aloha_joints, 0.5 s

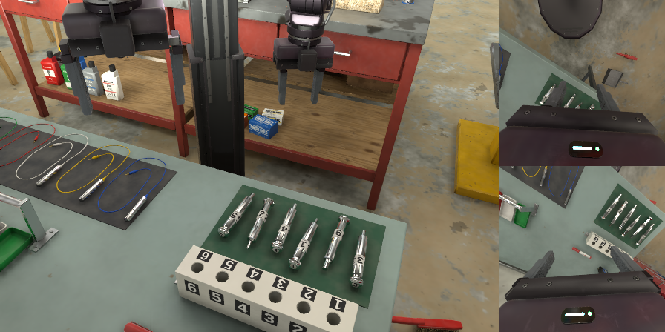R joints 108 31 -121 83 -71 18 141, 556 -201 340, 0 0 -100, 0 100 0, 110. L joints -17 1 -15 120 -15 -101 24, 348 110 190, 3 -3 -100, 10 99 -3, 59. Torso joints 930. Camera 1043 -153 602, -76 17 -63, 22 98 0
[-0.300, 0.012, -0.270, 2.087, -0.265, -1.757, 0.419, 0.53, 1.890, 0.537, -2.111, 1.445, -1.233, 0.316, 2.459, 1.00, 0.930]

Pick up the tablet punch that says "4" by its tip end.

[-0.023, -0.032, -0.259, 1.700, -0.353, -1.539, 0.303, 0.29, 1.891, 0.540, -2.110, 1.450, -1.233, 0.314, 2.461, 1.00, 0.931]
